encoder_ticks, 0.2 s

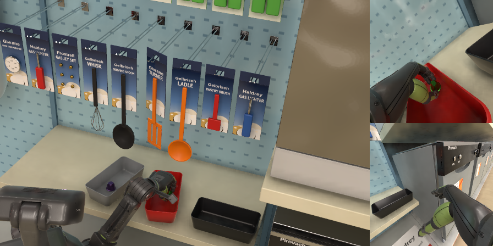R joints 44 23 -33 137 20 -93 86, 467 -45 768, 40 64 -65, 91 -33 24, 96, tips 15 -12 123, 21 106 124, 4 106 125, -13 107 122, -28 104 102. L joints 27 15 8 116 -16 -91 22, 528 405 660, 31 24 -92, -72 -58 -39, 24, tips 16 -25 125, 24 -65 125, 6 -64 125, -10 -43 56, -22 -42 51. Torso joints 78. Camera -50 -766 1802, 40 74 -54, 90 -44 6
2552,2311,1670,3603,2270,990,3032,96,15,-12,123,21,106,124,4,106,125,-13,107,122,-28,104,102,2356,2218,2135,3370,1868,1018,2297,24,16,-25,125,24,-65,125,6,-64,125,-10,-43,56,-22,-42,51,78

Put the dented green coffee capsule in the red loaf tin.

2552,2311,1670,3603,2270,990,3032,96,15,-12,123,21,106,124,4,106,125,-13,107,122,-28,104,102,2356,2218,2136,3369,1869,1019,2296,10,16,-27,125,24,-63,125,6,-63,125,-10,-43,56,-21,-41,51,78
